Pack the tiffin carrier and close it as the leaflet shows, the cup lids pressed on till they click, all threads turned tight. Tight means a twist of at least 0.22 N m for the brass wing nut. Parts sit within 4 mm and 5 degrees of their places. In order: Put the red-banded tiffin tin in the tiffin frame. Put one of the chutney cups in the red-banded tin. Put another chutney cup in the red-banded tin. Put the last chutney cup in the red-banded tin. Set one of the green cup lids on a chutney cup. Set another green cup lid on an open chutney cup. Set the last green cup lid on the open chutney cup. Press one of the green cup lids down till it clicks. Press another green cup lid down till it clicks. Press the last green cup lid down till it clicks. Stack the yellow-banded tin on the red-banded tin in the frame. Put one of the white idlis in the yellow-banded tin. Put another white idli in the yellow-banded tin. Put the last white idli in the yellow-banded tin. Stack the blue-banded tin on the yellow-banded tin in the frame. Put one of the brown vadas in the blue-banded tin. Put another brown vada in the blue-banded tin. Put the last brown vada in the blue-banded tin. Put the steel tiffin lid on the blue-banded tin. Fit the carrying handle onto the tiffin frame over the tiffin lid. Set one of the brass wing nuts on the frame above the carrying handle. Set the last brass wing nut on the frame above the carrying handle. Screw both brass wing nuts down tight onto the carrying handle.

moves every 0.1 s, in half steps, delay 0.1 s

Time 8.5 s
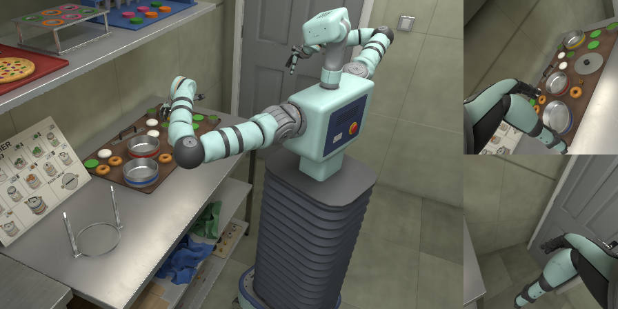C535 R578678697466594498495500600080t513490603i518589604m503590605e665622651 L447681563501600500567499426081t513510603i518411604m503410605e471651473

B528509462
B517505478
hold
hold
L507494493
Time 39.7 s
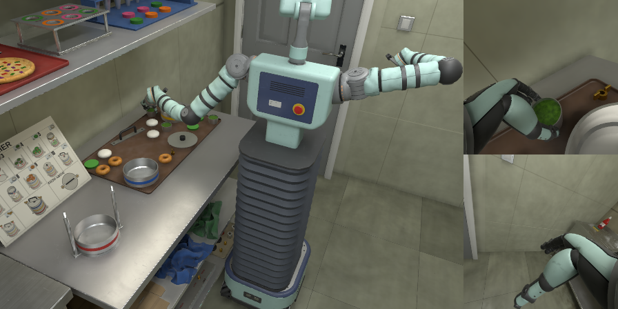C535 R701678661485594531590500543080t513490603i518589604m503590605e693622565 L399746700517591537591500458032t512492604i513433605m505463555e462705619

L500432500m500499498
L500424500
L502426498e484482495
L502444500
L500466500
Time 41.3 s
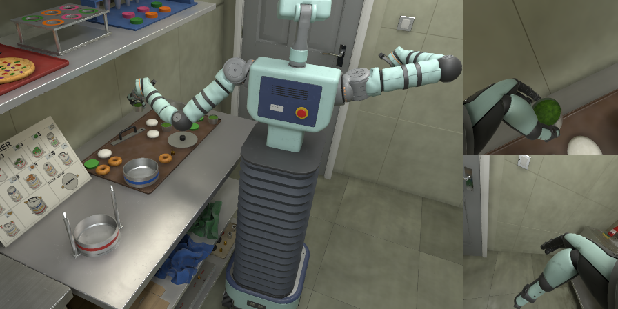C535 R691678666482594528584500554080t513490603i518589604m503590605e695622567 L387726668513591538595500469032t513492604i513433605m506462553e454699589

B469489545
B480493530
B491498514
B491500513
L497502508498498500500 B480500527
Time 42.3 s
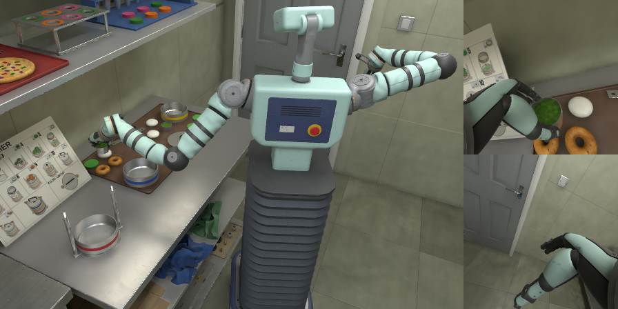C535 R659677666474594522563499577080t513490603i518589604m503590605e693622575 L369725574500591541600500501032t513492604i513433605m506462553e457699522

B481500526
hold
hold
hold
hold
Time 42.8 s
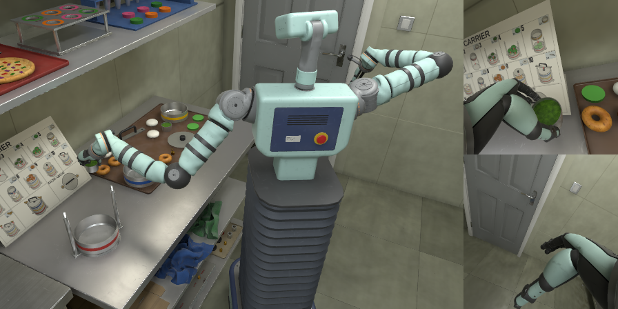C535 R650678666472594519557500583080t513490603i518589604m503590605e690622579 L369725550496592540600500509032t513492604i513433605m506462553e460700505

hold
hold
hold
hold
hold
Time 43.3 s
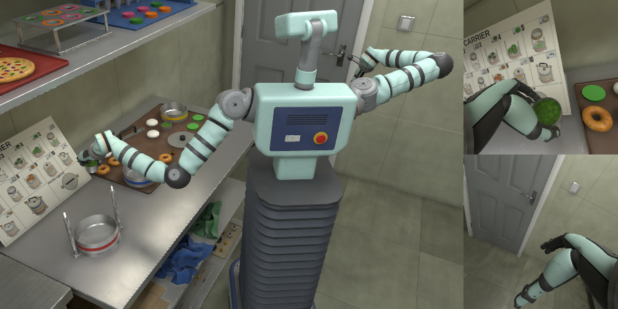C535 R650678665472594520557500582080t513490603i518589604m503590605e691622578 L369725549496591540600500509032t513492604i513433605m506462553e460700505

L502486502500498500500
L503474492500496500500
L508464471500492500500t499489499
L512458451500488500500
L518458430500482500500
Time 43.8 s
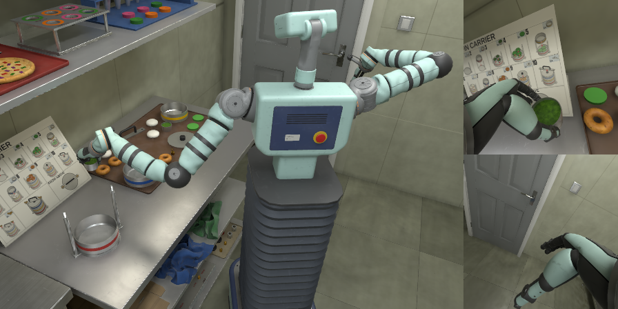C535 R650678666472594519557500582080t513490603i518589604m503590605e691622578 L369721547495592540599500513032t512492604i513433605m506462553e461698502

L523464414500476500500
L525472406500472500500
L524478404500470500500
L523482406500470500500
L522484404500468500500t502489500e536498475
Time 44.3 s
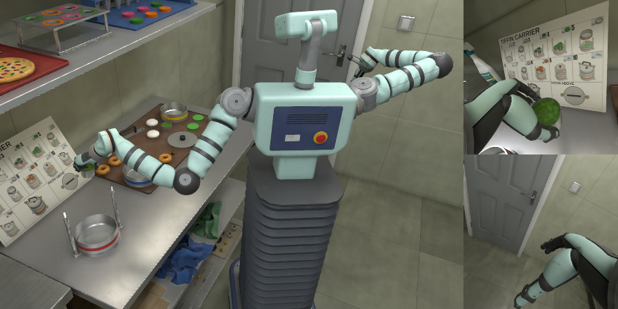C535 R650678666472594519557500582080t513490603i518589604m503590605e691622578 L375712523485591538594500535032t511492604i513433605m506462553e470695491

L522486402500468500500e534498479
L520490404500470500500e532496479
L519504414498474498500
L520520426498478498500
L516544445500480500500
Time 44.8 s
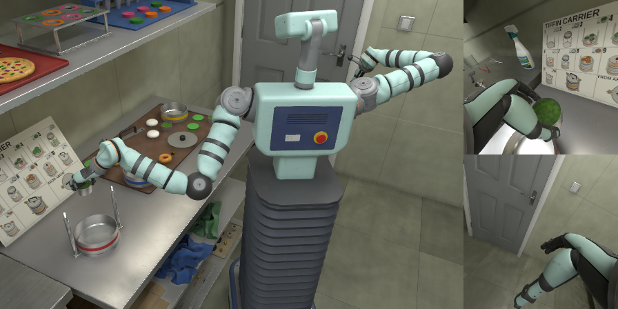C535 R650678665472594519557500582080t513490603i518589604m503590605e691622578 L381711496476591532580500560032t512493605i513433605m506462553e480695485

L513564461500484500500
L510570477498492500500
L509566485
L505548492
L504528496
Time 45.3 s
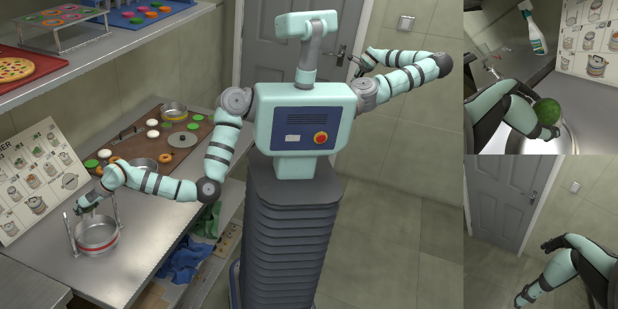C535 R650678666472594519557500582080t513490603i518589604m503590605e691622578 L384727486472591529573500569032t512493605i513433605m506462553e487701487

L502510500
hold
hold
L500508500
L500520500500498500500
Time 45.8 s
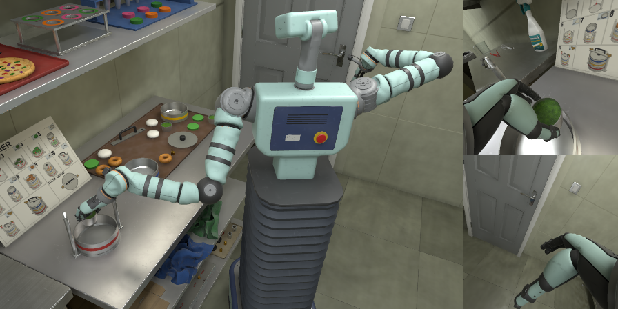C535 R650678666472594520557500582080t513490603i518589604m503590605e691622578 L385731485472592529572500569032t512493605i513433605m506462553e488702488

L500536500
L498548500
L500544500
L500536500
L500524502
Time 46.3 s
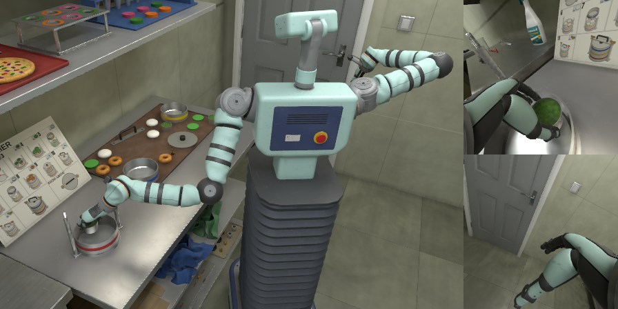C535 R650678666472594519557500582080t513490603i518589604m503590605e691622578 L384742485472591529572500569032t512493605i513433605m506462553e488705491

L500512502t500491499i501509499
L500504500t500497500i500503500
Lt500501500i500499500
Lt500501500i500498500
Lt500502500i500498500
Lt500502500i500498500
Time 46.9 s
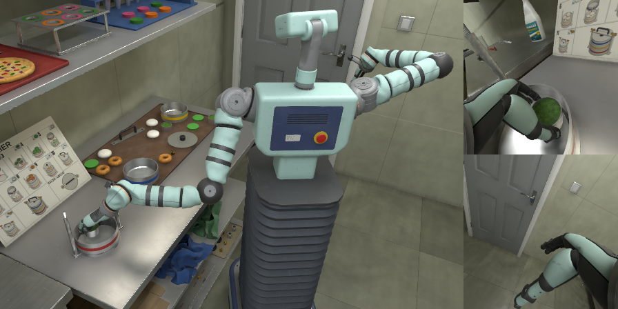C535 R650678666472594519557500582080t513490603i518589604m503590605e691622578 L385746485472592529572500569035t512494605i513431605m506462553e488706492

Lt500504500i500497500
Lt500503500i500495500m500501502
Lt500501500m500500505
Lt500499500m500500505
Lm500500505
Lm500500505
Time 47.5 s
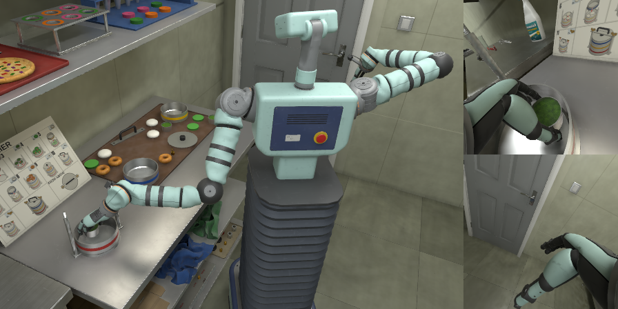C535 R650678666472594519557500582080t513490603i518589604m503590605e691622578 L385746485472592529572500570040t512497605i513426605m506463557e488706492

hold
hold
L500486502
L500470502m500500501
L500448500
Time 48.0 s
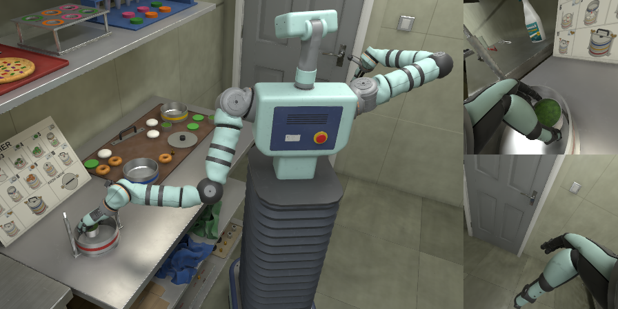C535 R650678666472594519557500582080t513490603i518589604m503590605e691622578 L384744485472592529572500570039t512496605i513425605m506463562e488706492

L500426502t500504500i500496500
L501408512500504500500
L502400522500508498500i500496500
L502408544498510496500
L503420566496512494500
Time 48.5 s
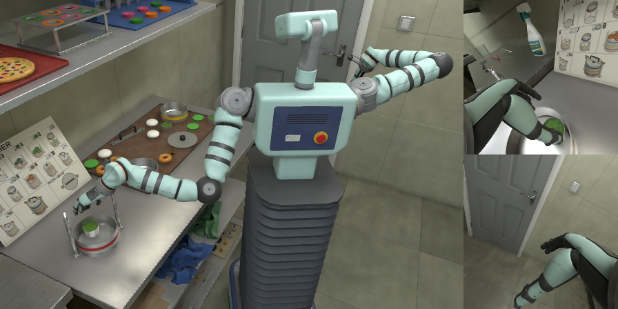C535 R650678665472594520557500582080t513490603i518589604m503590605e691622578 L385722488473592529574500567045t512500605i512421605m506463562e487700486

L507444586494516495500
L512466599493518493500
L515482607493520493500
L515492609493520493500e468510525
L517500607493520493500
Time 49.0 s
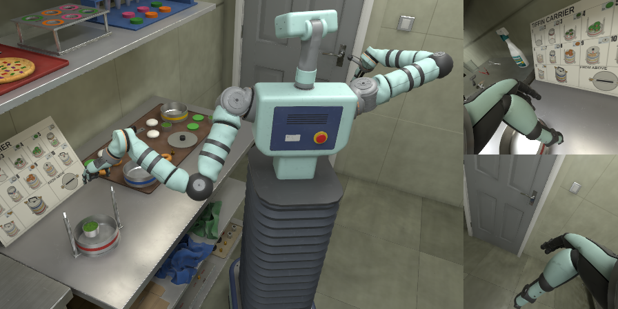C535 R650678666472594519557500582080t513490603i518589604m503590605e691622578 L388711514483595526584500554046t512500605i512421605m506463562e480697486

L517504607493522493500
L517506607491524493500
L518506605491524493500
L520506605492524495500
L522508605492524495500
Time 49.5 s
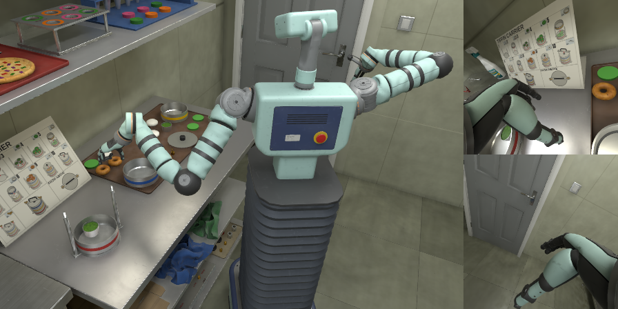C535 R650678666472594519557500582080t513490603i518589604m503590605e691622578 L393713543494598520594498535046t512500605i512421605m506463562e469699495

L522508605492524495500
L524506604492524497500
L524506604492524497500
L526506604490524497500
L528504604490522499500
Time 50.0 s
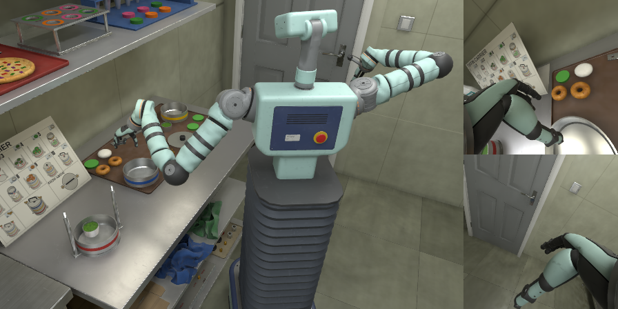C535 R650678666472594519557500582080t513490603i518589604m503590605e691622578 L400716573502599511599497513046t512500605i512421605m506463562e458701509

L528504604490522499500
L528504602490522501500
L530506602492522501500
L530506602492520501500
L530504602490518503500
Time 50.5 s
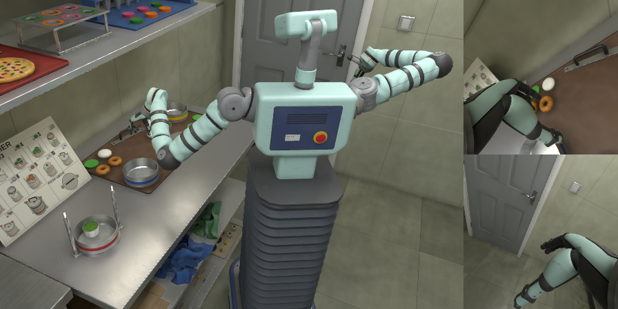C535 R650678666472594519557500582080t513490603i518589604m503590605e691622578 L408719602503600500600497493046t512500605i512421605m506463562e450701531

L530504602490518505500
L530506602492518503500e493488585
L530508602492518503500
L530508600492518505500
L530510600494516502500
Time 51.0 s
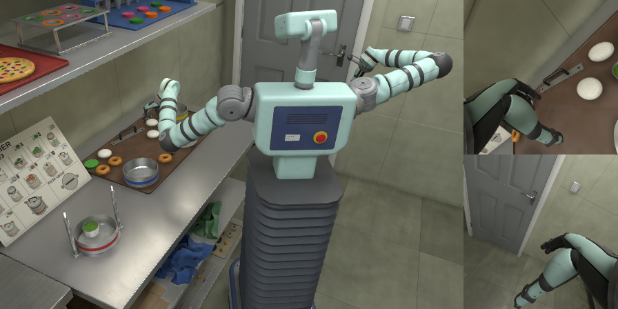C535 R650678666472594519557500582080t513490603i518589604m503590605e691622578 L416721631498599489597500476046t512500605i512421605m506463562e447699556

L530514600494516502500
L530522600494516502500
L528530594496514502500
L520540579498512502500
L515546561498512502500
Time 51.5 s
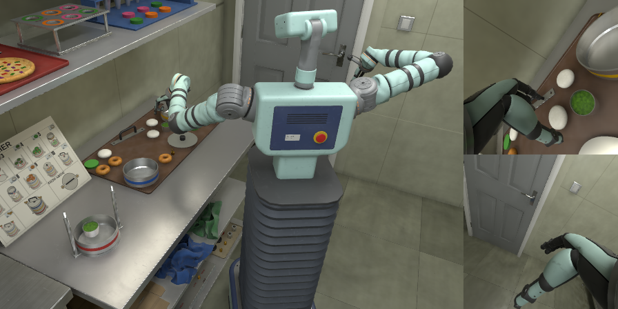C535 R650678666472594519557500582080t513490603i518589604m503590605e691622578 L423728658493598482593500463046t512500605i512421605m506463562e453694581

L509536537
L506524520500504500500
L503512508
hold
hold
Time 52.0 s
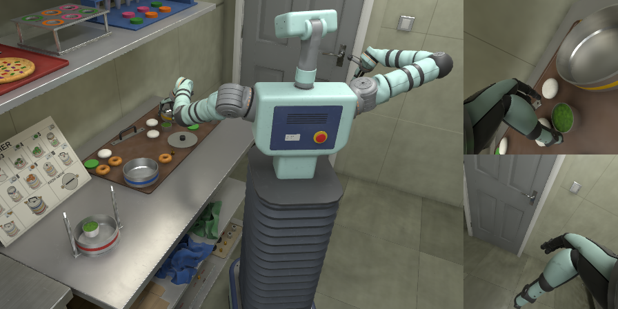C535 R650678666472594519557500582080t513490603i518589604m503590605e691622577 L425735666491598481591500458046t512500605i512421605m506463562e458691590

hold
hold
L500498496
hold
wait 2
L500512496
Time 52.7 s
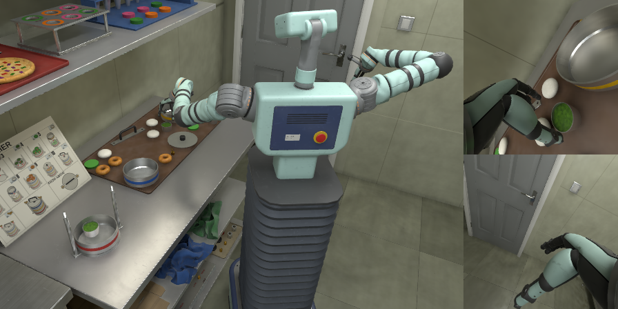C535 R650678666472594519557500582080t513490603i518589604m503590605e691622577 L425735666491598481591500458046t512500605i512421605m506463562e458691590

L500526494
L500538496
L500544498
L502534498
L500518496
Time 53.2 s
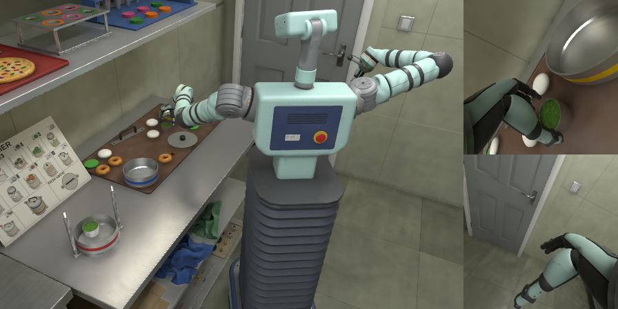C535 R650678666472594519557500582080t513490603i518589604m503590605e691622577 L425745666491598481591500458046t512500605i512421605m506463562e460692590

L500506496
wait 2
Lt500496500i500504500
hold
Lt500496500i500504500
Lt500496500i500504500
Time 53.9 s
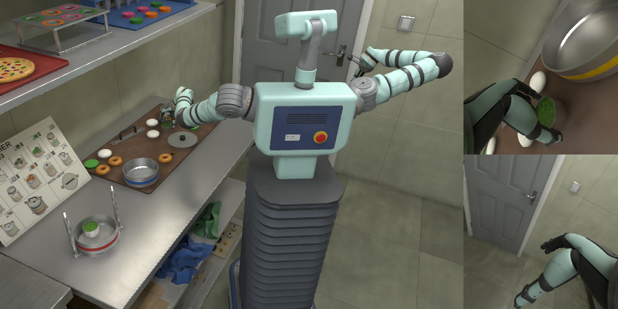C535 R650678666472594519557500582080t513490603i518589604m503590605e691622577 L425747665491598481591500458041t512497605i513424605m506463562e460693590

Lt500496500i500504500
Li500504500
Lt500497500i500504500
Lt500497500i500504500
Lt500497500i500504500
Li500503500
Lt501494500i501507500m500500498
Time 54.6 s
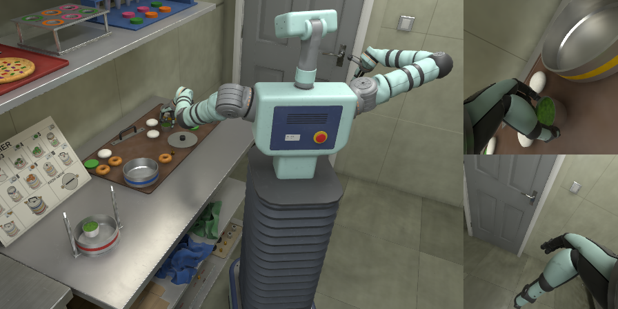C535 R650678666472594519557500582080t513490603i518589604m503590605e691622577 L425747665491598481591500458034t512493605i512430605m506463562e460693590

Lt501490499i501510499m500500497
hold
Lt501488499i501511499m500500497
Li501511499m500500497
hold
Lm500500497
L500490498e494492500
L500480498
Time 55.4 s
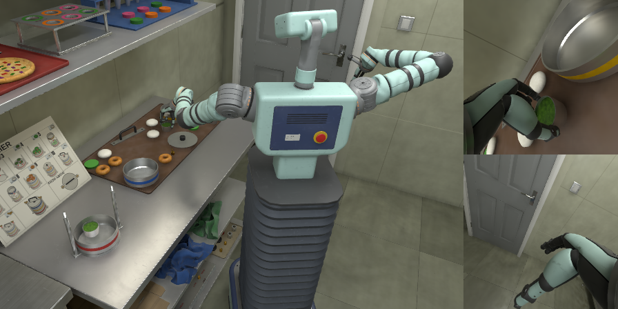C535 R650678666472594519557500582080t513490603i518589604m503590605e691622577 L425747665491598481591500458032t513492604i513431605m506463556e460693590

L500458496m500500498
L499436492
L494420478
L488416457500498500500m500499498
L483424433
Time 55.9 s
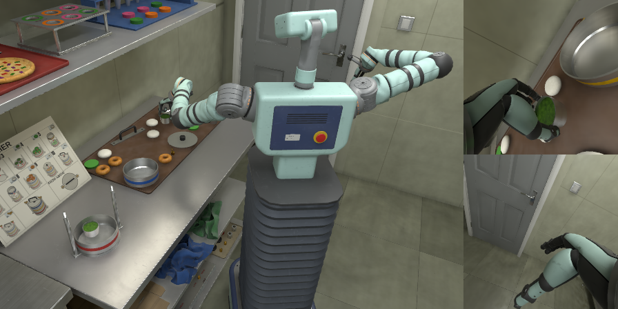C535 R650678666472594519557500582080t513490603i518589604m503590605e691622577 L424732662491598482591500458032t513492604i513431605m506463554e456691587

L477442414500496500500e464510433
L472456402
L470466398498496500500
L470474398
L470478398498496498500
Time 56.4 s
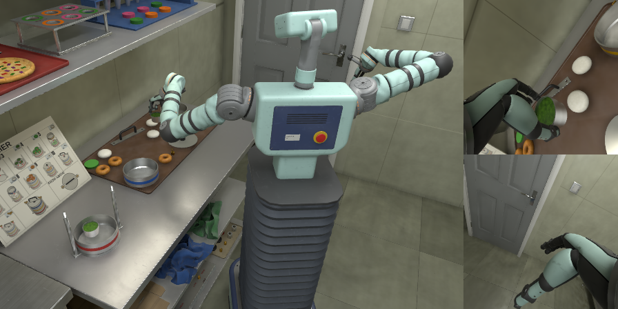C535 R650678666472594519557500582080t513490603i518589604m503590605e691622577 L417718638491598482592501461033t513492604i513431605m506462552e447695566

L470480396498494498500e481498413
L467482394498494500500
L467484392498494500500
L467486394
L467488394498496500500
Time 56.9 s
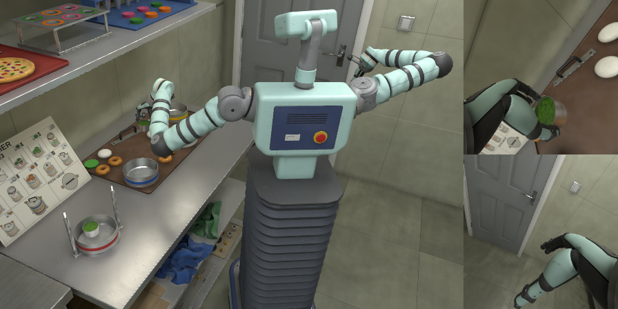C535 R650678666472594519557500582080t513490603i518589604m503590605e691622578 L409714609492598482593501464033t513492604i513431605m506462552e442694541

L467490394498494500500
L469490394498494500500
L469490394498494500500
L469490394498494500500
L469492394498494500500
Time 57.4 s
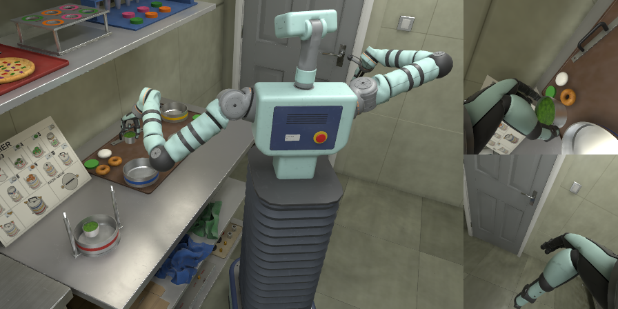C535 R650678666472594519557500582080t513490603i518589604m503590605e691622578 L400711580493598481595500469033t513492604i513431605m506462552e446692516

L472492396500494500500
L474492396500494500500
L476492396498494500500
L476492396
L478492395498496500500
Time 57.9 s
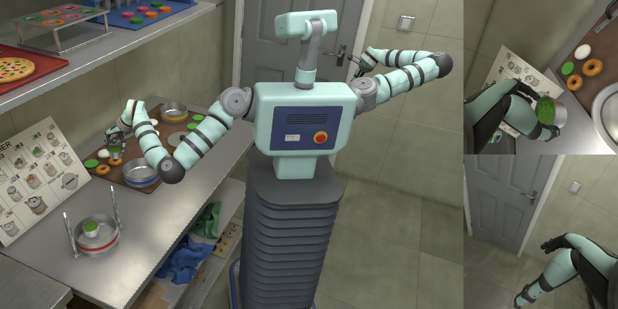C535 R650678666472594519557500582080t513490603i518589604m503590605e691622578 L392710551495598481596500473033t513492604i513431605m506462552e457689497

L480490395500494502500
L482490395500494502500
L483492393498494500500
L486492395
L488494395500496500500e534498477
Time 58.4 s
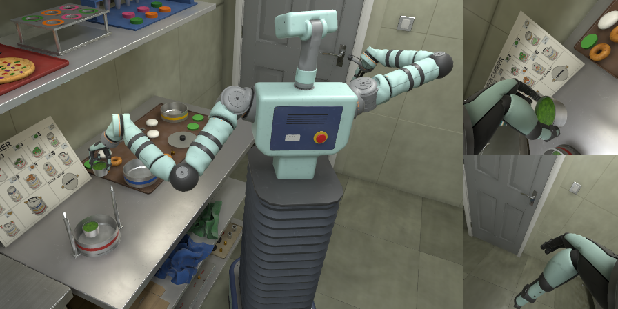C535 R650678666472594519557500582080t513490603i518589604m503590605e691622578 L387708521496598480597500478033t513492604i513431605m506462552e468685484

L490496395500496500500e530520496
L490502395498496500500e526518498
L494512398498496500500e525506492
L498524402
L505542409498498500500
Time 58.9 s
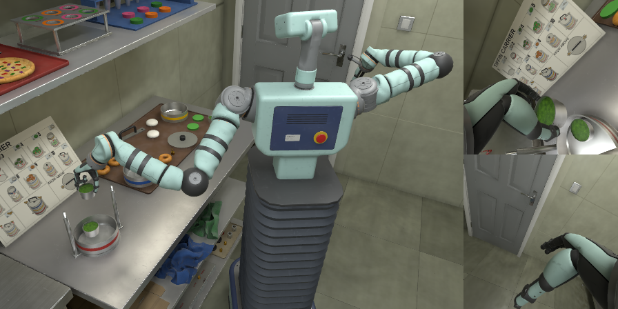C535 R650678666472594519557500582080t513490603i518589604m503590605e691622578 L385710491497598481598500481033t513492604i513431605m506462552e476687481

L512562421
L515572437
L514568453
L512556469
L509536481e509520511
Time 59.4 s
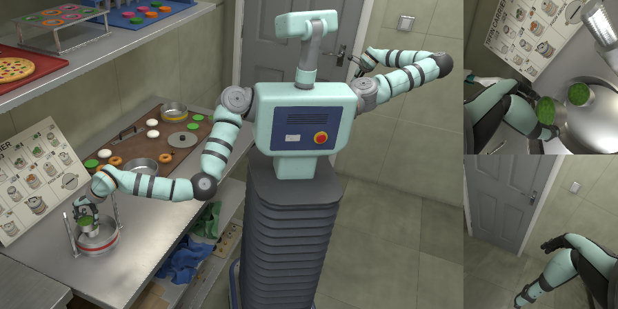C535 R650678665472594520557500582080t513490603i518589604m503590605e691622578 L388728472497598480598500481033t513492604i513431605m506462552e483691481

L505518490e505514508
hold
hold
hold
hold
hold
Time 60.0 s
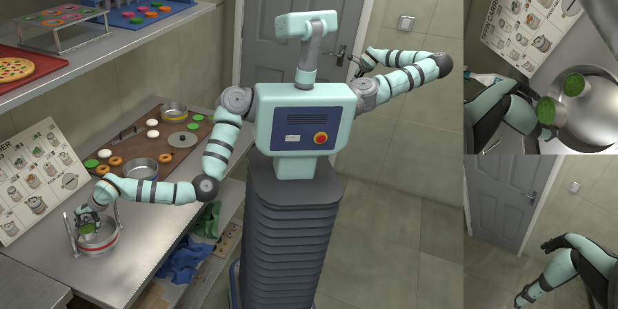C535 R650678665472594520557500582080t513490603i518589604m503590605e691622578 L389732470497598480598500481033t513492604i513431605m506462552e484694482

hold
L498496504
L498496506
L500496504
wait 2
L502506502
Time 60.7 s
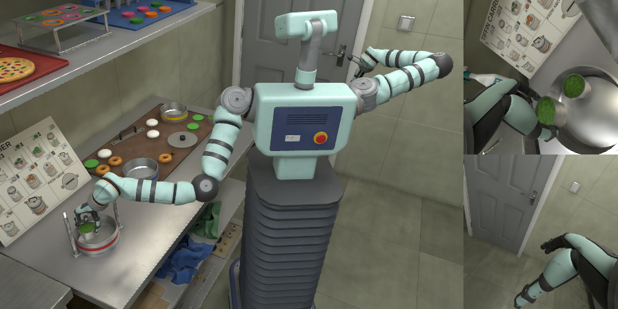C535 R650678665472594520557500582080t513490603i518589604m503590605e691622578 L389731471497598480598500481033t513492604i513431605m506462552e484694482

L502520502
L502534500500498502500
L502544500
L502544502
L500536502
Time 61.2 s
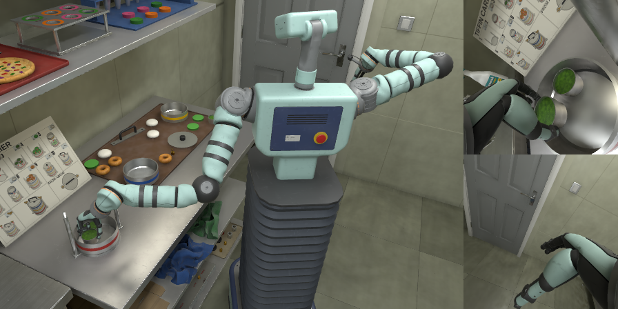C535 R650678665472594520557500582080t513490603i518589604m503590605e691622578 L389740470496598480598500482033t513492604i513431605m506462552e485697484

L500524502
L500512502t501491500i500509500
Lt500497500i500503500
Lt500501500i500499500
L500500500t500501500i500499500
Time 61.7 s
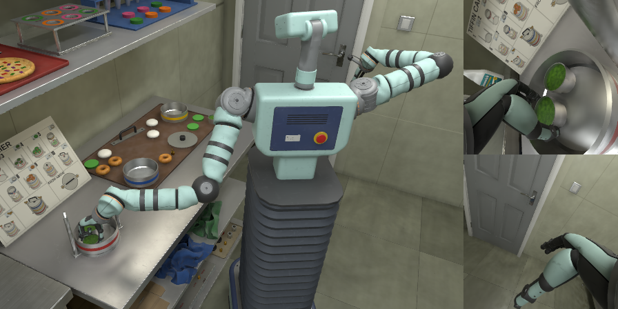C535 R650678666472594519557500582080t513490603i518589604m503590605e691622578 L389745471496598480598501482033t513492604i513430606m506462552e485699486

Lt500502500i500498500
Lt500503500i500498500
Lt500504500i500497500
Lt500502500i500497500m500501503
Lm500502506
Lm500502506
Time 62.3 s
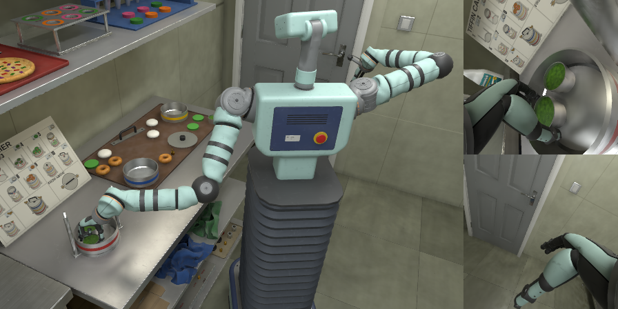C535 R650678665472594520557500582080t513490603i518589604m503590605e691622578 L389746470496598480598500482039t513496604i513427606m506462553e485699486

Lm500501506
Lm500500504
Lm500499503
L500496502
L500486502
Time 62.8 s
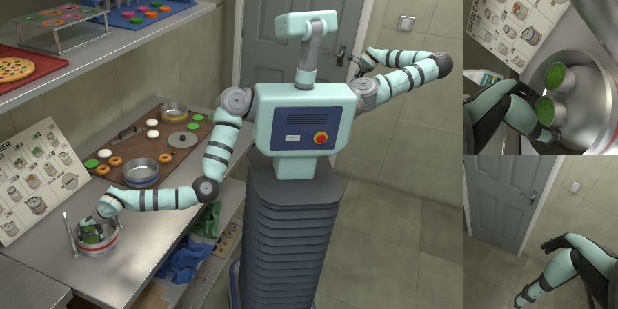C535 R650678665472594520557500582080t513490603i518589604m503590605e691622578 L389746470496598480598500482039t513496604i513426606m506464561e485699486

L500470502m500500501
L500446502
L496422506t500503500i500497500e499478482
L491406519t500504500i500495500e491472483
L487402535t500504500e484468481
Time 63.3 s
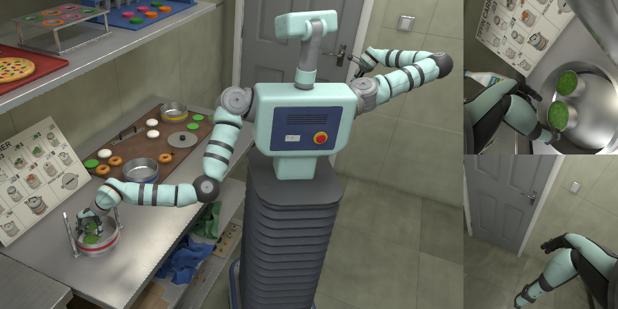C535 R650678665472594520557500582080t513490603i518589604m503590605e691622578 L389734471496598480598501482040t513496604i513425606m506463562e485695483

L485412557e479472486
L486430577e474480496
L493448593500502500500e476490504
L500466604500506500500e479500510
L509480608502508498500e481508514
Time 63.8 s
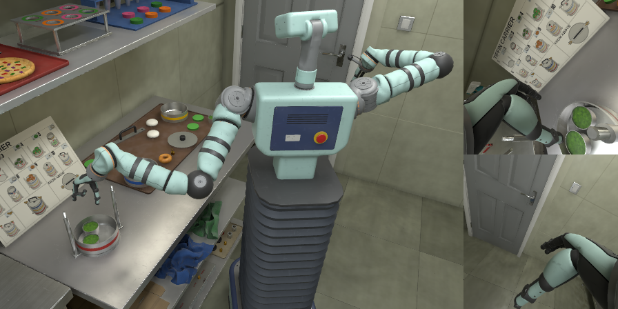C535 R650678665472594520557500582080t513490603i518589604m503590605e691622578 L386713488496598479598501482046t513501604i513421606m506463562e479689481

L517490607502508498500e481510516
L523496607502508498500e484514519
L525500608502510498500
L529504606502510498500
L530508604500508498500
